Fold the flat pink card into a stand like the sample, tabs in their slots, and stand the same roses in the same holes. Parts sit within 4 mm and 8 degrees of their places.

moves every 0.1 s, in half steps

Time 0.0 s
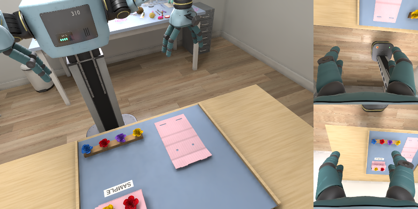C542 R412556344500600500592500539112t519434631i519566631m481566631r481434631e353516390 L518576412500600500408500461112t519566631i519434631m481434631r481566631e517533488

R497500501 L497498501
B503502499
B509509498
B518518497
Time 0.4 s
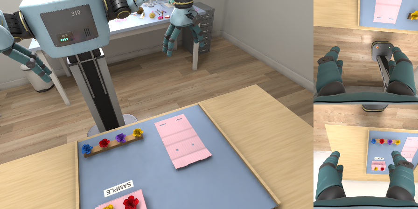C542 R413556343500600500592500538112t519434631i519566631m481566631r481434631e354516390 L520575411500600500408500461112t519566631i519434631m481434631r481566631e519533487

B527527495
B536533493
R508500501 B542539492
B546543491
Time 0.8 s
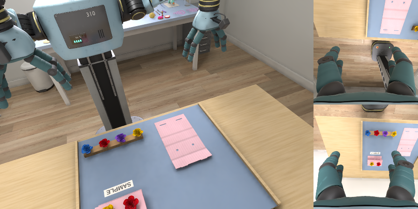C542 R431556333500600500593500537112t519434631i519566631m481566631r481434631e371516382 L539576399500600500407500463112t519566631i519434631m481434631r481566631e537533476

B548546490
B548545490
B546544491
B542540492
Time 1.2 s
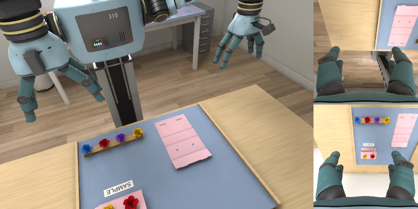C542 R452556321500600500594500534112t519434631i519566631m481566631r481434631e392516372 L562576384500600500406500466112t519566631i519434631m481434631r481566631e562533462

B537535493
B530528494
B521521496
B512512498
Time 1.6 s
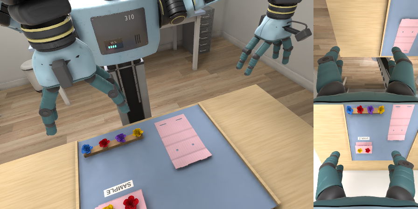C542 R465556314500600500595500533112t519434631i519566631m481566631r481434631e406516365 L575576375500600500405500467112t519566631i519434631m481434631r481566631e578533452

hold
hold
hold
hold
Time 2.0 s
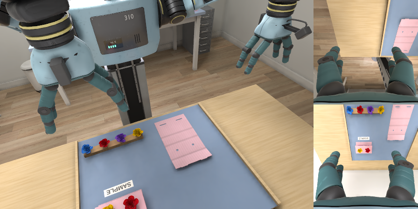C542 R464556314500600500595500533112t519434631i519566631m481566631r481434631e408516364 L574575375500600500405500467112t519566631i519434631m481434631r481566631e579533451

hold
hold
hold
hold
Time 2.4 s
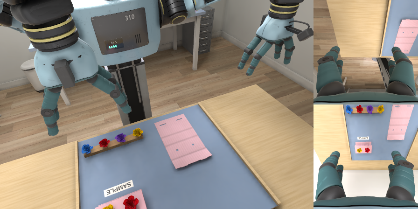C542 R465556314500600500595500533112t519434631i519566631m481566631r481434631e408516364 L575576375500600500405500467112t519566631i519434631m481434631r481566631e579533451

hold
hold
hold
hold
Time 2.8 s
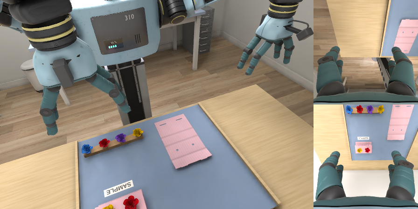C542 R464556314500600500595500533112t519434631i519566631m481566631r481434631e408516364 L575576375500600500405500467112t519566631i519434631m481434631r481566631e579533451

Rt500513505i500494503m500494503r500506503
Rt500541509i500481507m500481507r500519507
Rt500567503i500463509m500463509r500537509
Rt500582484i500456506m500456506r500544506
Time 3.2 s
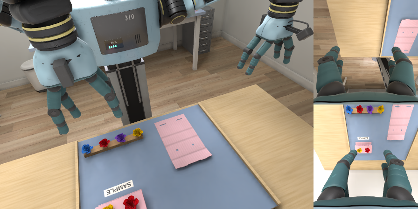C542 R464556314500600500595500533040t519486639i519542639m481542639r481458639e408516364 L575576375500600500405500467112t519566631i519434631m481434631r481566631e579533451

Rt500565476i500465503m500465503r500535503
Rt500535482i500480500m500480500r500520500
Rt500515490m500493500r500507500
Rt498507494i500483499m500497498r500503498
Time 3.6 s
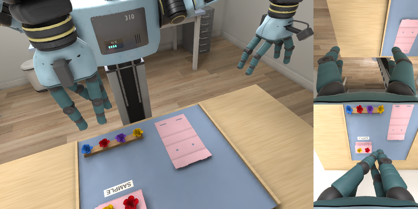C542 R465556314500600500595500533000t519521628i519533641m481517641r481483641e408516364 L575576375500600500405500467112t519566631i519434631m481434631r481566631e579533451

Rt494497499i500481491m500494492r500506492
Rt487486502i500479478m500494478r500506478
Rt486483502i500486470m500497469r500503469
Rt491486501i500492473m500502475r500498475
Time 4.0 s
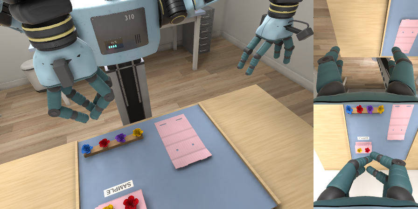C542 R464556314500600500595500533000t505506631i519515622m481509618r481491618e408516364 L575576375500600500405500467112t519566631i519434631m481434631r481566631e579533451

Rt497494500i500498481
Rt497496500i500501493
Rm500503497r500497497
Rt498498501i500499497m500501497r500499497
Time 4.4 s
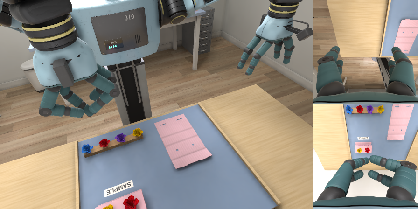C542 R464556314500600500595500533000t502500631i519515610m481513608r481487608e408516364 L575576375500600500405500467112t519566631i519434631m481434631r481566631e579533451

Rm500500497r500500497e500516489
Ri500498496e497530480
Re495542473
Rt499501500m500500499r500500499e496550469
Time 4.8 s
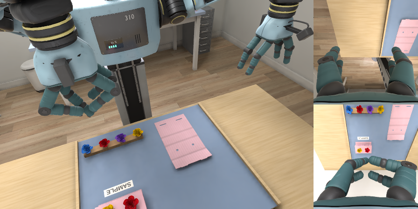C542 R465556314500600500594500533000t502500632i519513606m481512606r481488606e407519362 L575576375500600500405500467112t519566631i519434631m481434631r481566631e579533451

Re500554470
R497502503500498500500e501550475 Lt500493500i500507500m500507500r500493500
R502508511498488499500 L492502499500504500500t500488500i500512500m500512500r500488500
R506516524498472499500 L486506493500510500500t500488500i500512500m500512500r500488500
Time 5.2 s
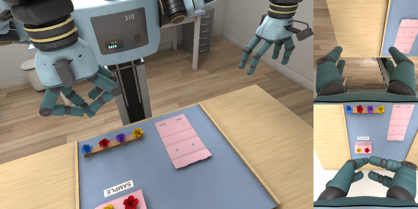C542 R465557315500600500594500535000t501501632i519513606m481512605r481487605e407526358 L575576375500600500405500468099t519557631i519442631m481442631r481558631e579533451

R516528540497452501500 L474514484500520500500t500489500i500511500m500511500r500489500
R521536550496436501500 L464520476500530500500t500489500i500511500m500511500r500489500
R526546558496426501500 L454528469500538500500t500489500i500511500m500511500r500489500
R529548561496420501500 L448532462500544500500t500489500i500511500m500511500r500489500
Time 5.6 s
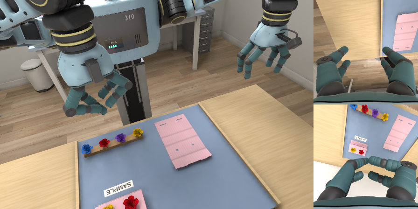C542 R469562322500600497577502563000t501501632i519513606m481513605r481487605e403529357 L570579371500600500401500483073t519543631i519455631m481455631r481545631e578532447

R530550566496418501500 L444534461500546500500t500489500i500511500m500511500r500489500
R530550566496418501500 L442536460500548500500t500489500i500511500m500511500r500489500
R530550566496418501500 L442536460499548502500t500489500i500511500m500511500r500489500
R530548566495418502500 L442536460499548502500t500495500i500510500m500510500r500490500
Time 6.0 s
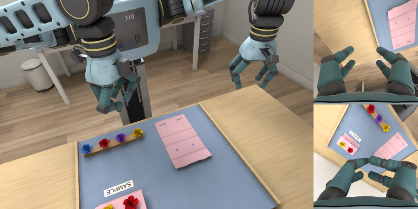C542 R474570331501600494543505590000t501501632i519513606m481513605r481487605e401532356 L561585364500600501400500508047t519530631i519467632m481467632r481533632e577532440

R528548563492418504500 L444534461501548503500t500496500i500505500m500505500r500495500
R527546563487420506500 L446534462501548503500t500497499i500504499m500504499r500497499e479500446
R527546561485420507500 L446534462501546503500t500492498i500510497m500510497r500490497e476500447
R527546561483420507500 L446534462499546502500t500499500i500502500m500502500r500498500e475500446
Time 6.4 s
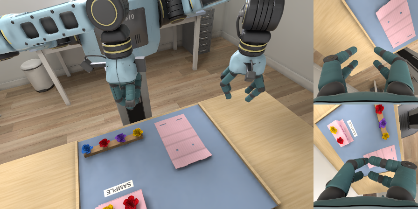C542 R478578340501599488501512599000t501501632i519513606m481513605r481487605e402535355 L553590358499600502406499533033t519524630i519475630m481475630r481525630e574532432

R528546563483420507500 L446534462499548502500
R528546563483420507500 L446534462501548503500t500503501r500503501
R528548563484420509500 L444534461501548503500t500502500
R528548563484420509500 L444534461501548503500i500499500m500499500
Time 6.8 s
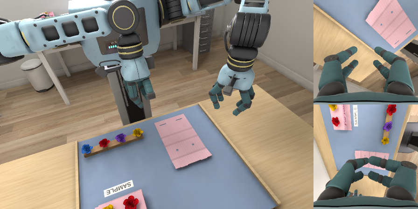C542 R483585349504598480460520589000t501501632i519513606m481513605r481487605e405536354 L545596352499600503417497556038t519527631i519473631m481473631r481527631e569533424

R528548563482420508500e523504500 L445534459501548503500
R527548563481422510500e525502501 L445534459501548504500
R527548563478424515500e539500503 L444536461501546504500
R527546563474426520500 L446536462502546505500
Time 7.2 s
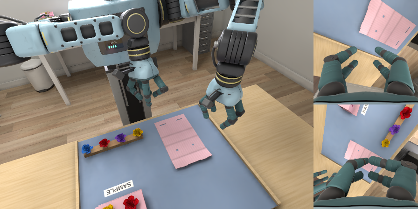C542 R488592358507596472426524563000t501501632i519513606m481513605r481487605e409537354 L537601346498600505434495575039t519528631i519473631m481473631r481527631e564536416

R528546563469428523500 L448536462502546505500
R528546563469430523500 L451536465502548505500
R529546561466430524500 L454540469501548504500
R527546561466430524500 L456544474501546504500
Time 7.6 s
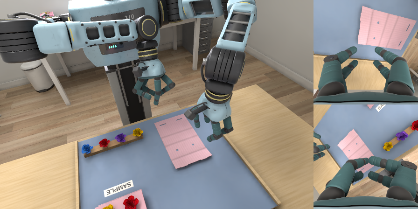C542 R493600367508590458406521526000t501501632i519513606m481513605r481487605e419536356 L529607340497600508455492589039t519528631i519473631m481473631r481527631e558540408

R525546556466430524500 L458550474501536503500
R522548550466430524500 L461560478499526502500
R520548545467430527500 L462566480
R519552541466434524500 L466568483
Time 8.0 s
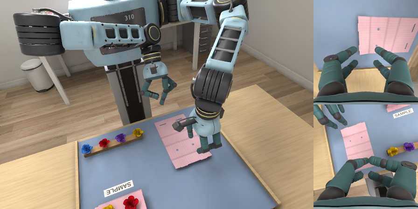C542 R497607374514583446401509487000t501501632i519513606m481513605r481487605e430536360 L524616336497600508468491594039t519528631i519473631m481473631r481527631e553545402

R523572544462450516500 L472564488
R528594546462468506500 L477558492
R528604542463482495500e597572549 L483550494
R524600534467492490500e578596538 L487540495
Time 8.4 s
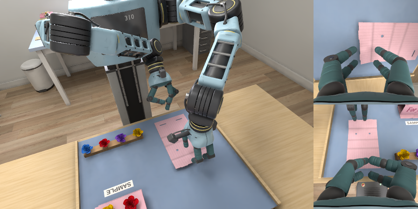C542 R501620380521572434405499469000t501501632i519513606m481513605r481487605e444540367 L520626335497600508468491594039t519528631i519473631m481473631r481527631e549551399

R517578523476496491500e552592527 L490528499500500500500
R509556516484498492500e529574514 L492518499
hold
R501514504495500496500
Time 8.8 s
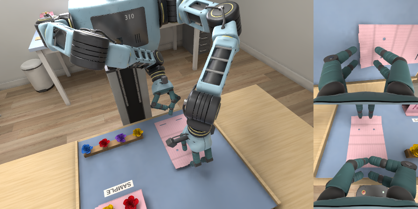C542 R503629382524565428405500468000t501501632i519513606m481513605r481487605e451552371 L519629334497600509468491594039t519528631i519473631m481473631r481527631e548552398

hold
hold
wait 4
R495500502 L497496503
hold
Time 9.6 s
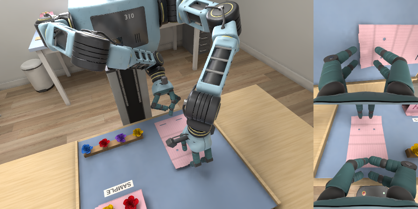C542 R503629382525564427405500468000t501501632i519513606m481513605r481487605e451553371 L519629334497600508468491594039t519528631i519473631m481473631r481527631e548552398

hold
L497498503
hold
R497498501
hold
R497500501 L497500501
R496512499e497514497 L496510499498500499500
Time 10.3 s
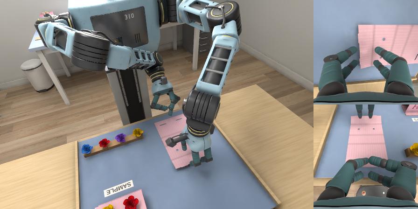C542 R503629382525564427405500468000t501501632i519513606m481513605r481487605e451553371 L519629334497600508468491594039t519528631i519473631m481473631r481527631e548552399

R493522495e494522492 L492520497496498499500
R494528494e490532492 L494530500
R495528496e492532493 L495532502
R496524499e495526496 L495528507
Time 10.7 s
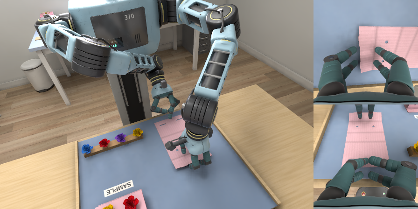C542 R502634381525564427405500468000t501501632i519513606m481513605r481487605e450557370 L519633334497600507467493594039t519528631i519473631m481473631r481527631e547554398

R497520501e498520499 L494522511
R497514501 L493510513
L493504514496500499500
L493500514486500493500
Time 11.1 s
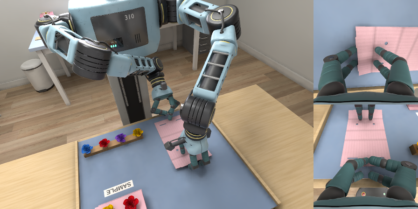C542 R502635382525564427405500468000t502501632i519513606m481513605r481487605e450560370 L518635336498600505467494594039t519528631i519472631m481470631r481527631e548555399

Rt499499500 L494496517472500488500e529464519
L494492517462500487500e536454525
L493488521459500485500m500502500e534448529
L490490522458502487500
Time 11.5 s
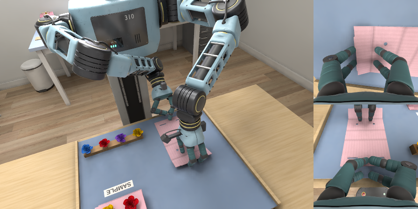C542 R502635382525564427405500468000t502501632i519513606m481513605r481487605e450560370 L518634337506599486467515593041t519527631i519470631m481470632r481527631e553549402

L489490526460502488500m500503499
Rt498498500 L487492529464502489500i500504499m500504499
L486492533468500489500m500505499r500501500
L485494535476500491500i500506499m500507499
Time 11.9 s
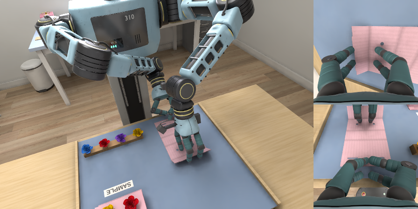C542 R502635382525564427405500468000t502501632i519513606m481513605r481487605e450560370 L517632340511594467470535589044t519527631i519467632m481467632r481527631e556543406

Rt498498501 L483496536i500508499m500509499
L484500539496500499500i500510499m500510499
Rt497497500 L485502537506500502500m500510498
R498506499t497497500 L488502534517500506500i500507499
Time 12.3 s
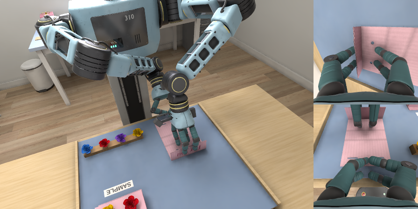C542 R502635382525564427405500468000t502501632i519513606m481513605r481487605e450560370 L514632346512593465470537588038t519527631i519474631m481474631r481528631e557541407

Rt497496500 L489502530528500510500
Rt497497500 L490502528536500513500
L489504526541500515500i500503499m500503500
L490506522543500515500i500502499m500502500
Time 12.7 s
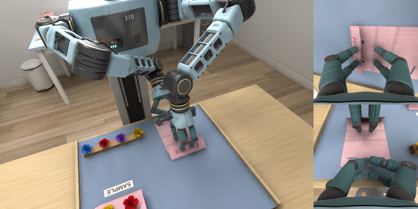C542 R502635382525564427405500468000t501501632i519513606m481513605r481487605e450560370 L513633350506598482468519593036t519528631i519475631m481475630r481528631e558542407

Rt498496500 L492506516541500515500
L495504509532500511500i500501500m500501500
L497502503523500508500i500500501
L501490490515500505500i500499500m500500501
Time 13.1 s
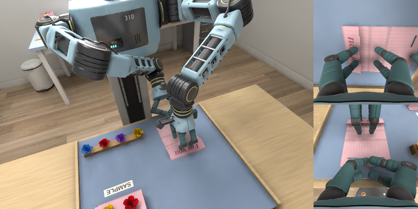C542 R502635382525564427405500468000t502501632i519513606m481513605r481487605e450560370 L512633352500600499467501595036t519528631i519475631m481475631r481528631e557545406

Rt497496501 L506482477511500504500i500499500
L512482462509500503500m500498500
L514490454i500498500m500497500
Rt497495500 L515504452502500501500m500497500
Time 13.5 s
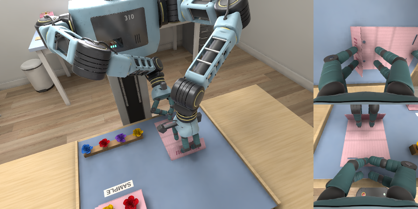C542 R502635382525564427405500468000t501501632i519513606m481513605r481487605e450560370 L514631347499600504467496594038t519528631i519474631m481474631r481528631e555547404

L516516455494500498500m500497500e477512481
L513520462492500497500m500499500e481508487
L510518472491500497500e485506488
L504512482e492510493
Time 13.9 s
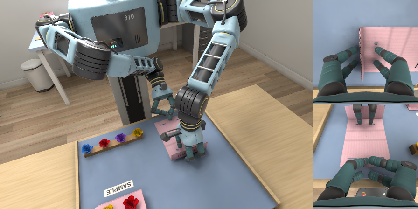C542 R502635381525564427405500468000t501500632i519513606m481513605r481487605e450560370 L516634341500600501467499595038t519528631i519473631m481472631r481528631e552549401

hold
hold
L500500500
Rt497495501
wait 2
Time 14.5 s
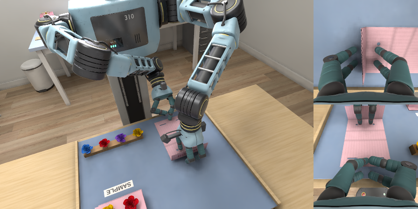C542 R502635381525564427405500468000t501501632i519513606m481513605r481487605e450560370 L516635340500600500467500595038t519528631i519473631m481472631r481528631e552550401

hold
L500500500
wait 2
Lt500499500m500501500r500499500
Lt500495500i500504500m500505500r500495500
hold
Lt500495500m500505500r500495500
Lt500495500i500504500m500505500r500501500
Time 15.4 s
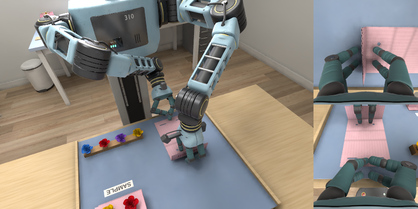C542 R502635381525564427405500468000t501501632i519513606m481513605r481487605e450560370 L516635340500600500467500595030t519523631i519476631m481477631r481524631e552550401

Lt500496500i500504500m500504500
Lt500496500m500504500
Lt500496500i500504500m500504500
Lt500496500m500504500
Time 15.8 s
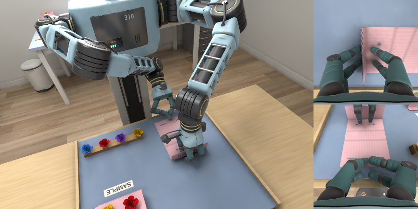C542 R502635381525564427405500468000t501501632i519513606m481513605r481487605e450560370 L516635340500600500467500595021t519518631i519480631m481482631r481525631e552550401

Lt500496500i500504500m500504500
Lt500496500m500504500
Lt500496500i500504500m500504500
Lt500495500m500504500
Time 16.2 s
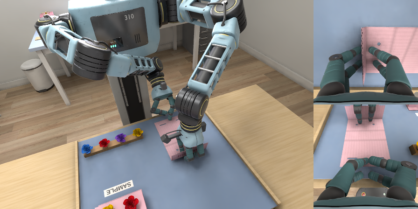C542 R502635381525564427405500468000t501501632i519513606m481513605r481487605e450560370 L516635340500600500467500595012t519513631i519484630m481486631r481526631e552550401

Lt500495500i500504500m500504500
Lt500495500m500504500
Lt500495500i500504500m500504500
Lt500496500m500499500
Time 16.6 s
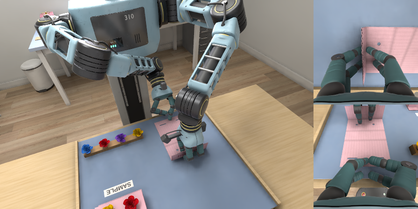C542 R502635381525564427405500468000t501501632i519513606m481513605r481487605e450560370 L516635340500600500467500595003t519507631i519488630m481490631r481526631e552550401

Li500504501
Lt500501500i500504501
Rt497494501 Lt500498499i500501499m500503499r500498500
Lt500494497i500506496m500508497r500492498
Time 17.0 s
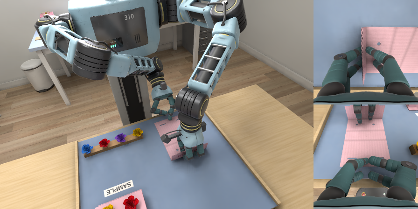C542 R502635381525564427405500468000t501501632i519513606m481513605r481487605e450560370 L517635340500600500467500595000t519507631i519490632m481489631r481525631e552550401

Lt500491496i500510494m500513495r500487497
Lt500491496i500511495m500512495r500488497
hold
Li500509496r500497499
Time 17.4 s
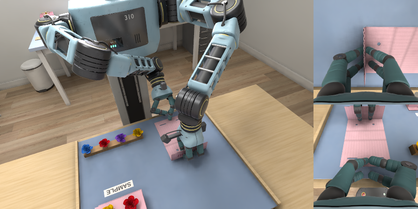C542 R502635381525564427405500468000t501500632i519513606m481513605r481487605e450560370 L517635340500600500468500595000t519506631i519492630m481492630r481513628e552550401

hold
hold
L498484506487500495500
L496468511474498491500
L493450521462498487500
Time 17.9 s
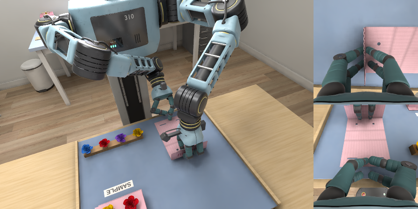C542 R502635381525564427405500468000t501500632i519513606m481513605r481487605e450560370 L517633340502600495468506595000t519506631i519492630m481493630r481512628e553548402

L489440530457498485500
L485434541453500483500
Rt498494500 L480434550453500483500
L476438562452500485500
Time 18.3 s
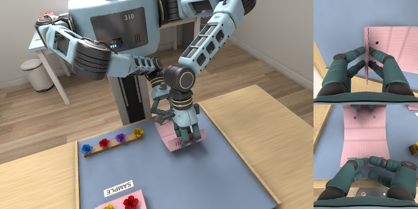C542 R502635382525564427405500468000t501500632i519513606m481513605r481487605e450560370 L515623344511595471470531590000t519506631i519492630m481493630r481512628e558536409

L474446567452498485500
Rt497496500 L475464563456498486500e500462519
Rt497495501 L479486554460498486500e491482501
L484506539464500487500e486500486
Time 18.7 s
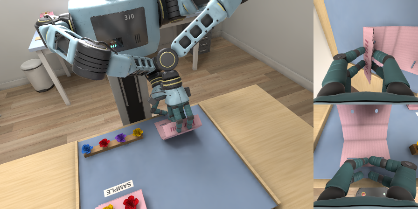C542 R502635382525564427405500468000t502500632i519513606m481513605r481487605e450560370 L512616353518584448473555579000t519506631i519492630m481493630r481512628e559529413

L488522528468500489500e485516478
Rt497496501 L492526516477500494500m500508497e487522478
L494524511
Rt497496501 L495518507
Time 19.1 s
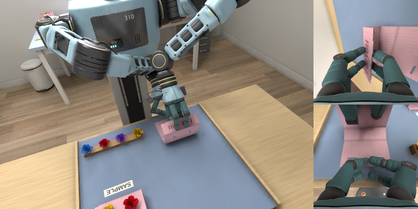C542 R502635382525564427405500468000t501500632i519513606m481513605r481487605e450560370 L511619356522574437476567570000t519506631i519493629m481493630r481512628e556532410

Rt497495501
hold
hold
hold
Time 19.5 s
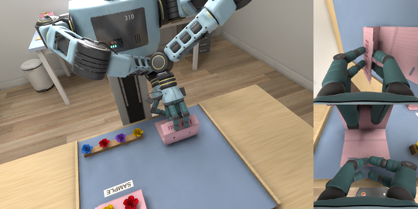C542 R502635382525564427405500468000t501501632i519513606m481513605r481487605e450560370 L511620357522574436476568570000t519506631i519493629m481493630r481512628e556532409

Rt497494501 Li500507497
L501502498506500502500t500495498i500503499m500504499
L500502494509500503500t500501500i500499500m500499500
L504502489515498505500t500502500i500498500m500498500r500503500
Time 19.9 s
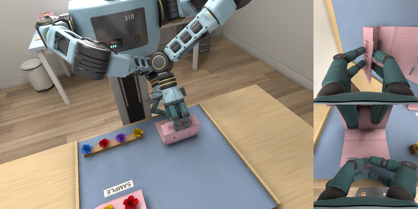C542 R502635382525564427405500468000t501500632i519513606m481513605r481487605e450560370 L511620356522575437476566571000t519507632i519492630m481492630r481512628e556532409

L505500485521498507500t500504500i500496500m500496500r500505501
L507494479526500509500t500515499i500488500m500488500r500514502
L508486477532500511500t500520499i500479500m500479500r500518502
L508472477538500513500t500515499i500479500m500479499r500513502
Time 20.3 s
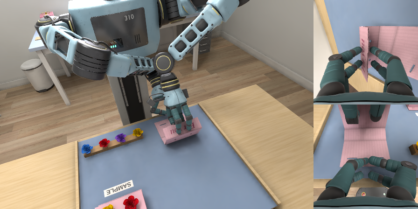C542 R502635382525564427405500468000t501500632i519513606m481513605r481487605e450560370 L512620354519583448473556579024t519521631i519480630m481481631r481524630e557531411

L506458477543500515500t500507500i500491501m500490500r500505501
L509446469547500517500i500499500m500499500r500499501
L511444457548500519500i500503501m500503501
L517458440548500519500
